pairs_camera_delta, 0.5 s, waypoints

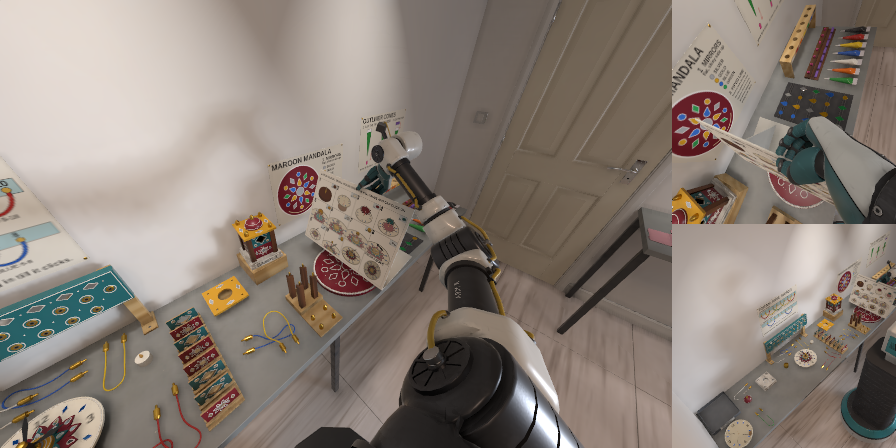R 82 -127 781, -76 47 44, 51 0 86, 0, tips 15 45 122, 23 57 121, 5 58 120, -12 77 122, -27 79 109. Base. Head -45 35. Camera 717, 0 -81 -58

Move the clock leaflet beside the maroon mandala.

position x=+2 y=+53 z=+52 rotation rx=+0.4 ry=+3.2 rz=+2.2 thumb thumb_x=+3 thumb_y=+23 thumb_z=-12 index index_x=-2 index_y=-10 index_z=-4 middle middle_x=+0 middle_y=-10 middle_z=-5 ring ring_x=+0 ring_y=+0 ring_z=+0 little little_x=+0 little_y=+0 little_z=+0 | base forward=+0 left=+0 turn_left=+0.0
